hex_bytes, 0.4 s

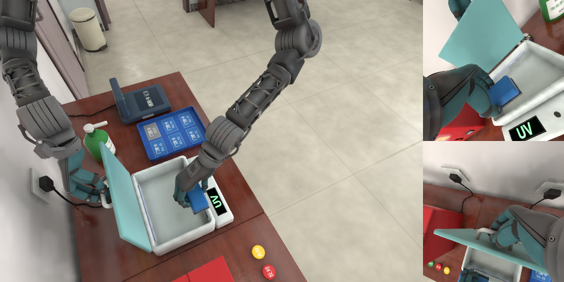R -251 558 240, 76 63 -18, -65 70 -31, 0, tips 16 48 121, 23 54 124, 5 42 119, -10 43 56. L -47 659 285, 9 98 -19, 90 0 43, 42, tips 14 -16 124, 21 -73 125, 4 -73 125, -13 -74 122. Base. Camera 809, 1 81 58, 100 -1 0

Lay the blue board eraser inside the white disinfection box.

800800800800800800FFA800800800800800800800800800800800800A0C5C89F98017FD80CB8A80080D800800800800800800800800800800800800800
